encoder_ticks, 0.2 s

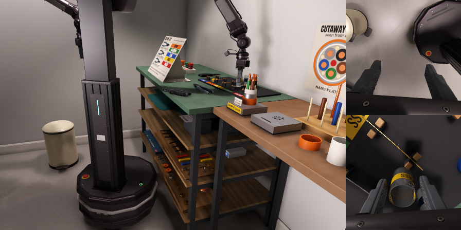R joints 3 86 -69 54 -27 28 -6, 160 -724 900, 0 0 -100, 99 -17 0, 49. L joints 63 82 -109 134 -56 -32 102, 226 280 982, 0 0 -100, -50 -87 0, 66. Torso joints 931. Base. Camera -1255 -598 1187, 92 17 -35, 19 -98 2
2086,3022,1258,2665,1736,2370,1982,49,2770,2985,808,3571,1411,1679,3208,66,931,0,0,2048

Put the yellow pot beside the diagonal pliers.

2077,3027,1256,2673,1752,2368,1992,46,2770,2985,808,3571,1411,1679,3208,66,931,0,0,2048
